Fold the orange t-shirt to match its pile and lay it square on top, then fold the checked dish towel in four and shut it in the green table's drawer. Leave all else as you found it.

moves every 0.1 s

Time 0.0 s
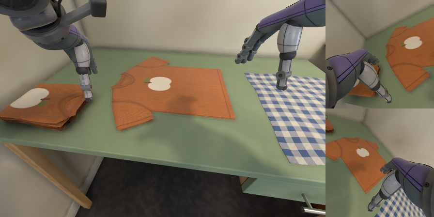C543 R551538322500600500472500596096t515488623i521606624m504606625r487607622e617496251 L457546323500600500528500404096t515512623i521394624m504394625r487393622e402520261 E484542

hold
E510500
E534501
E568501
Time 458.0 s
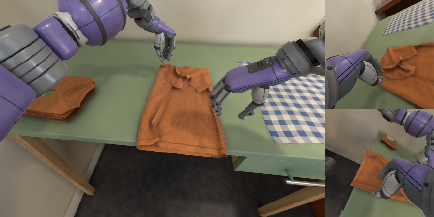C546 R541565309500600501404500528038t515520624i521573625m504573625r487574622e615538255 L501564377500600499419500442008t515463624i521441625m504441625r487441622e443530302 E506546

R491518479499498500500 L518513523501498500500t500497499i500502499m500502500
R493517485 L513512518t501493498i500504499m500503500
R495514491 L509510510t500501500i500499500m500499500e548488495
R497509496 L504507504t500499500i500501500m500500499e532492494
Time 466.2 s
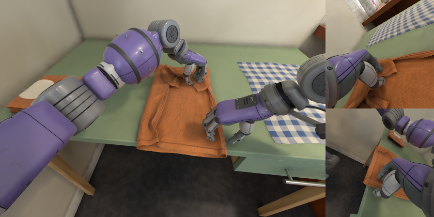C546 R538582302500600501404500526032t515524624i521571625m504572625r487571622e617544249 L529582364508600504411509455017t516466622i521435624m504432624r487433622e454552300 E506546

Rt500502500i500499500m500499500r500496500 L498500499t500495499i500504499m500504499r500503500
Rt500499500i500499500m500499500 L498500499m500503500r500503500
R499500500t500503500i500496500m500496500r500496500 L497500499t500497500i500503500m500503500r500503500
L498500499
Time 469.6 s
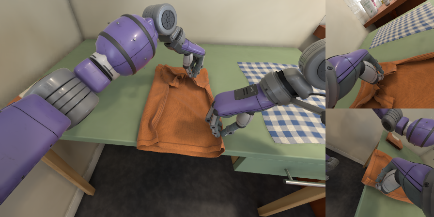C546 R536576302500600500404500526000t516542622i521555625m504553623r488551622e615542253 L525574364507600504411508455000t516456623i521444625m504446624r487449622e453548301 E506546

R492493501m500499500 L494492503499500502500e499488503
R493495501 L495494502499500502500
R495497501 L496496502
R498499500
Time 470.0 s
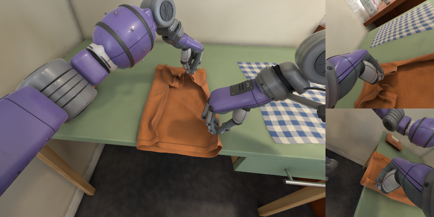C546 R533573302500600500404500526000t516542622i521555625m504553624r488550622e614542255 L523571365505600503411505455000t516456623i521444625m504446624r487449622e452544301 E506546

hold
R500500500500500501500
hold
hold
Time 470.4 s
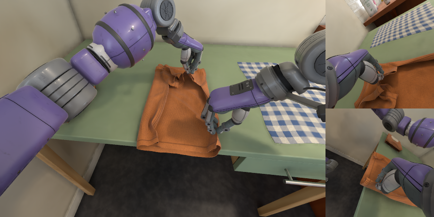C546 R533573302500600500404500526000t516542622i521555625m504553624r488550622e614542255 L523571365504600503411505455000t516456623i521444625m504446624r487449622e452544301 E506546

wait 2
R498499500 L499497500
R496497500 L497494501
R493496500 L495490502
R491496501500501500500 L493489503500500501500
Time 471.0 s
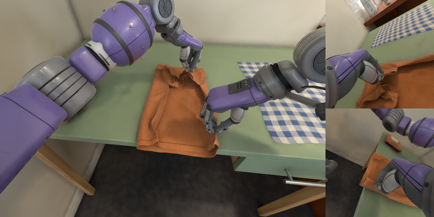C546 R532573302500600500404500526000t516542622i521555625m504553624r488550622e613542256 L522569365504600502411505455000t516456623i521444625m504446624r487449622e452543302 E506546

R489497501 L492489503499500501500
R487497501 L491492503499500501500
R486500501e494498510 L489498503499500501500
R485502502 L488502504499500502500
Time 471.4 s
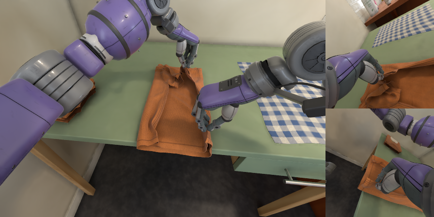C546 R526572303500600500404500527000t516542622i521555625m504553624r488550622e611542260 L518566367503600501411503455000t516456623i521444625m504446624r487449622e451540302 E506546

R485505502 L487505504499500503500
R485506502 L488507504
R486508501501500500500 L489509503
R487508501 L491511503499500501500
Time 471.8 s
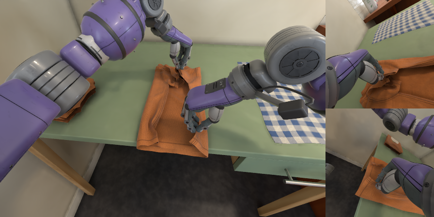C546 R520574303500600500404500527000t516542622i521555625m504553624r488550622e607543265 L513568368500600501411501455000t516457623i521444625m504446624r487449622e449541302 E506546

R490509501 L493511502
R492509501 L495512501
R494508500 L496510500
R496506500 L497508500
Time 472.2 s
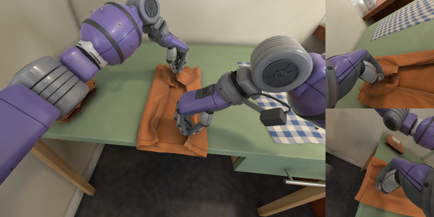C546 R517577304500600500404500527000t516542622i521555625m504553624r488550622e605545266 L511573368500600500410499455000t516457623i521444625m504446624r487449622e448543302 E506546

R498503500
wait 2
R500500500
hold
R497500501 L497500500
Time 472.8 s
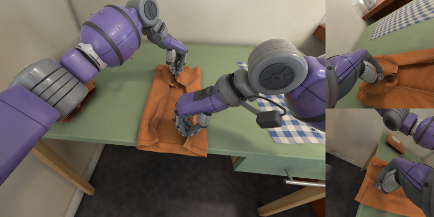C546 R516578304500600500404500527000t516542622i521555625m504553624r488550622e605545267 L511574369500600500411499455000t516457623i521444625m504446624r487449622e448544301 E506546

R494501501 L493501501
R491501501499499499500 L488503501501500499500
R491502501 L486505501
R492504501 L486510501
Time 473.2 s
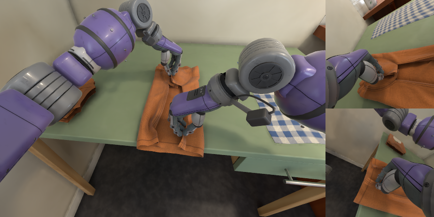C546 R513579304501600500404501526000t516542622i521555625m504553624r488550622e602546269 L506575369500600501411501455000t516457623i521444625m504446624r487449622e445545301 E506546

R495507500i499492498 L488514500
R496506500t501507498i499493498 L493513500t500495498i499506498m501501500r500499500
R497503501t501507498 L497506500t500503501i499500500m501497501r500494500
R497501501t501504498i500496498m500501500r500502500 L500502500t499508502i500497500m500495501r500492500
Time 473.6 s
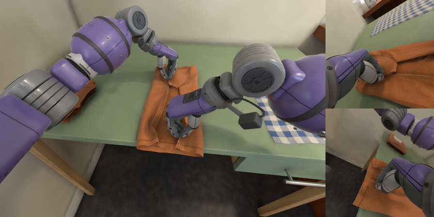C546 R511581305501600499404501526000t515541623i520554625m504552624r488550622e601547270 L503579369500600501410501455000t515458623i521444625m504445625r487446622e442548300 E506546

R498501500t500498500i500501499m500504501r500506500 L499502500t500508502
R497501500t500491501i500507500m500509501r500508500 Lt500509501i500494500m500494500r500493500
R496501500t500493502i500505500m500506501r500508500 Lt500504500i500498500m500498500r500497500
R494500500t500490502i500509501m500508501r500508500 L497500499t500506500i500495500m500495500r500494500
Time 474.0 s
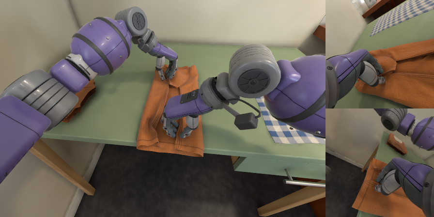C546 R510581304500600499404501526011t515534624i521560625m504560625r488559622e600548271 L503580369500600501410501455013t515467624i521440625m504439625r487439622e442548300 E506546

R493500501t500496501i500504501m500503501 L495500498t500502500i500498500m500498500r500498500
R493499501t500494500i500506500m500506500r500507500 L494499498t500506500i500494500m500494500r500495500
R495497501t500499500i500501500m500501500r500502500 L494497499t500502500i500497500m500497500r500498500
R499490501t500494500i500505500m500505500r500506500 L496489500t500506500i500494500m500494500r500495500
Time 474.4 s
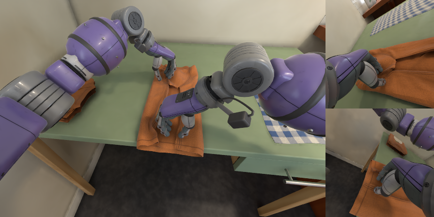C546 R507580305501600499404501526021t515529625i521565625m504565625r488566622e598548273 L500579368500600501411501455023t515472624i521434625m504434625r487434622e440549299 E506546

R502482502t500498500i500501500m500502500r500502500 L497481500t500502500i500498500m500498500r500498500
R503479504t500495500i500504500m500505500r500505500 L498479500t500504500i500496500m500496500r500496500
R504482504t500499500i500501500m500501500r500501500e501488502 L497482500
R505486505500501500500t500497500i500504500m500503500r500503500e503490500 L497486501t500503500i500497500m500497500r500497500
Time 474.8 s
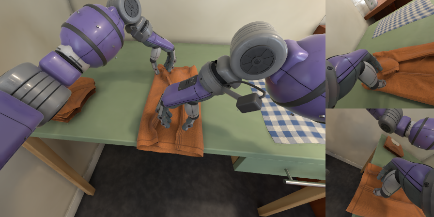C546 R509573306500600500404501526029t515525625i521569626m504569625r487570622e598544274 L499571368500600501411501455031t515476624i521430625m504430625r487429622e439545300 E506546

R506488506i500502500r500501500e504492499 L496489501500499500500t500503500i500498500r500498500
R507489506500502500500t500497500i500503500m500503500r500502500 L496491501500498500500
R508490507500503500500i500501500 L494491501500497500500t500502500i500499500m500499500r500498500
R509490508500504500500i500501500r500502500 L494491501500497500500r500499500
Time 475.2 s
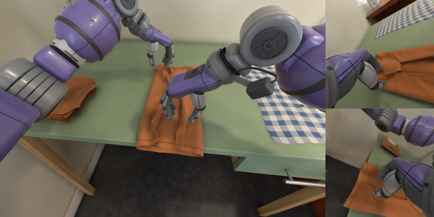C546 R512568309500600500405500530035t515522625i521572626m504572625r487572622e599541274 L497567369500600501412501453036t515479624i521428625m504428625r487427622e438543300 E506546

R510491509500505500500t500498500i500501500m500501500 L493491502500496500500i500499500m500499500r500499500
R511491510500506500500 L493492502500496500500
R512492511500506500500i500501500m500501500 L493493502499495500500t500501500i500499500m500499500r500499500
R513492512500507500500 L493493503500495500500
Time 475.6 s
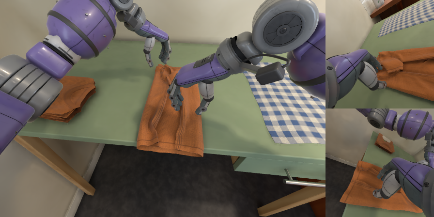C546 R516565313500600500407500537037t515520625i521573626m504573625r487573622e601539272 L495564369501600500415500447037t515479624i521427625m504427625r487426622e437542300 E506546

R515493513500508500500i500501500r500501500 L493493503500494500500i500499500m500499500
R516493514500509500500 L492494503500493500500
R516494514500509500500 L491495503500493500500
R517495515500510500500 L490496504500493500500e492495499
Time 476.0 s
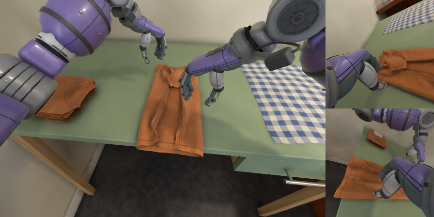C546 R522562318500600499412500548038t515520625i521574626m504573625r487574622e603537271 L491562371501600500420501440038t515480624i521426625m504426625r487426622e434541300 E506546

R518496515500511500500t500499500m500501500 L490496504500492500500t500501500m500499500r500499500
R520496517501511500500 L490497504500491500500
R520497518501512500500 L490498504500491500500
R519498517500511500500 L490499504500491500500
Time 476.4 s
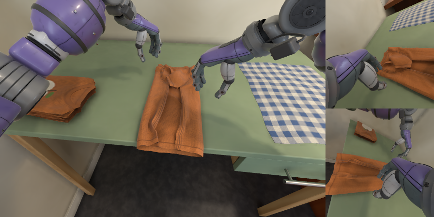C546 R531561326500600500422500563039t514520625i521574626m504574625r487574622e605536268 L487561373501600500429501430040t514480624i521426625m504425625r487425622e431540299 E506546

R517498515500510499500 L490499503500492500500
R515499512500509499500 L492499503500494500500
R511500509500507500500 L494500502500495500500
R506500505
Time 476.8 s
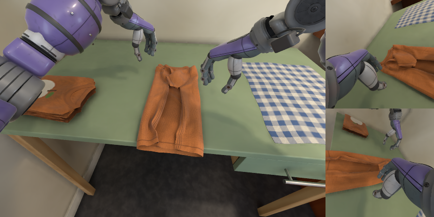C546 R536560330500600500429500570039t514520625i521574626m504574625r487574622e606536267 L484560374501600501434501424040t514480624i521426625m504425625r487425622e429540299 E506546

R502500502
hold
hold
R497500505500502500500t501501500i500499500m500499500 L499500500
R493500511500503500500t501503500i500497500m500497500r500498500 L499500501500499500500i500499500
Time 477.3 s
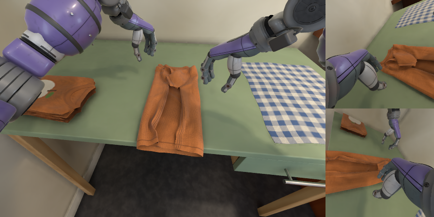C546 R535560332500600499431500572038t515520625i521573626m504574625r487574622e605536268 L484560374501600501435501424040t514480624i521426625m504425625r487425622e429540299 E506546

R489500517500505500500t501505499m500498499 L497500502
R487501522500507499500t500502500i500497500m500498500r500497500e485495516 L497500503499498501500t501501500
R485502526501508499500t500502500r500497500 L497499504499497501500
R484502528501509500500t500506499i500496499m500498500r500496500 L497499506500496500500
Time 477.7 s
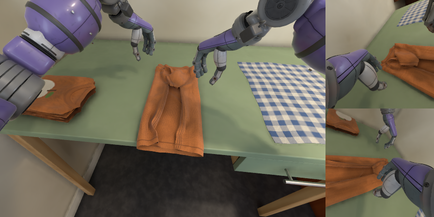C546 R530561342501600500438501579032t515524624i521570626m504571625r487570622e599534274 L482560375500600500438499422041t515481624i521425625m504425625r487425622e430539299 E506546

R484503528501510500500t500503500i500498500m500496500 L497499508500495500500
R485503528501510500500t500503500i500497500m500498500r500497500 L497500508500495500500m500499500r500499500
R485504528501510500500t500499500i500499500m500498500 L498500509500494500500
R486505526500510500500t500501500i500498500 L497500510500494500500
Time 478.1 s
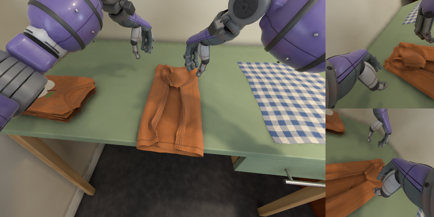C546 R524562353500600500450500587025t515527624i521567625m504568625r487567622e589534282 L481560378500600500444500417041t515481624i521425625m504425625r487424622e431538300 E506546

R486506526500510500500t500507499i500496499m500497499 L498500511500494500500
R488507525501510500500t500501500i500499500m500499500 L499500511500494500500
R489510524501510500500t500498500i500501500 L499501513500493500500
R490514523501510500500 L499501515501492501500
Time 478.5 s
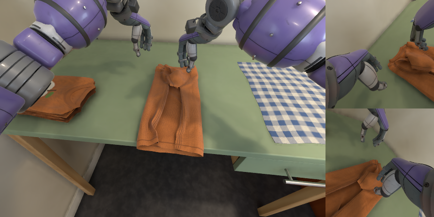C546 R518566363500600500463500593023t515528624i521565625m504567625r487567622e579534287 L480560383500600499452499412041t515481624i521425625m504424625r487424622e435536301 E506546

R491518521500510500500e479502508 L499502516501491501500
R493519518500509500500i500501500e482503506 L499502515500492500500
R494516514501507500500e486503505 L500502513500493500500
R496513509501504500500 L500503510500495500500
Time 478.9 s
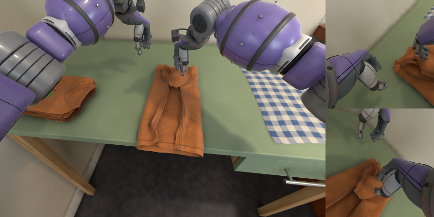C546 R516573370500600500474500596025t515527624i521567625m504567625r487567622e571535290 L480561389500600499462499407041t515481624i521425625m504424625r487424622e441533302 E506546

R498506505501502500500
hold
hold
L500500500
hold
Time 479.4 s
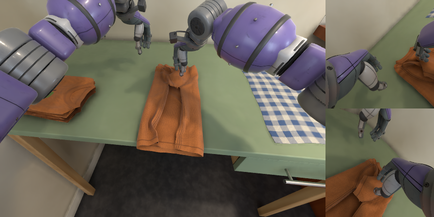C546 R515574371500600500475500597025t515527624i521567625m504567625r487567622e570536290 L480561390500600499463499407041t515481624i521425625m504424625r487424622e443532302 E506546

R500502500
R500504500
R500506501
R501506501
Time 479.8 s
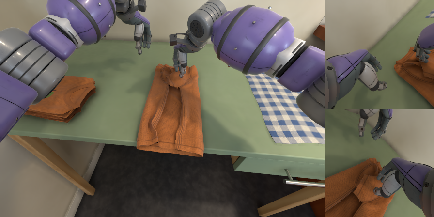C546 R515575371500600500475500597025t515527624i521567625m504567625r487567622e570536290 L480561390500600499463499407041t515481624i521425625m504424625r487424622e443532302 E506546

R500506500
R500506500
R500507500
R501507500
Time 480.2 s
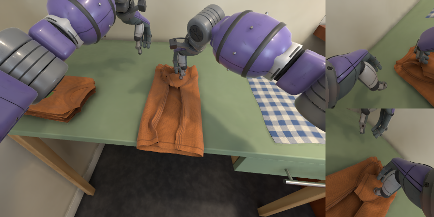C546 R515578371500600500475500597025t515527624i521567625m504567625r487567622e570538290 L480561390500600499463499407041t515481624i521425625m504424625r487424622e443532302 E506546

R501507500t500499500i500501500
R500506500t500503500i500498500m500499500r500495500
R500506500t500508498i500496499m500497499
R500506500t501512497i500494498m500496499
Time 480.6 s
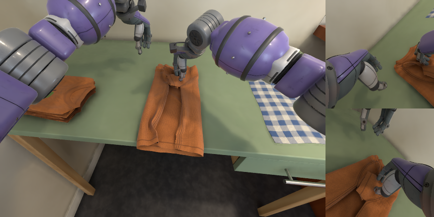C546 R515580371500600500475500597018t515532623i521564624m504565625r487563622e570539290 L480561390500600499463499407041t515481624i521425625m504424625r487424622e443532302 E506546

R500505500t501508498i500496499r500498500
R500504500t500502500m500499500
R500502500t500497502i500500501r500499500
Rt499496502i500501501r500498500
hold
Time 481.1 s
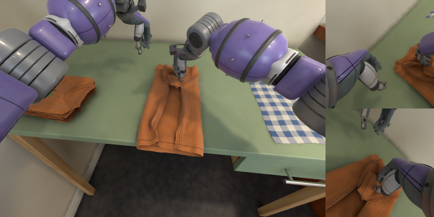C546 R515581371500600500475500597013t516534623i521562625m504563624r487561622e570540290 L480561390500600499463499407041t515481624i521425625m504424625r487424622e443532302 E506546

Rt500498501r500498500
Rm500499501
Rr500499500
Rt500499500r500499500
Ri500500501r500498500
hold
R500499500r500500499 L501500500t500501500i500499500
R500495500499501500500t500498500i500502500m500501500r500504500 L503501500500499500500
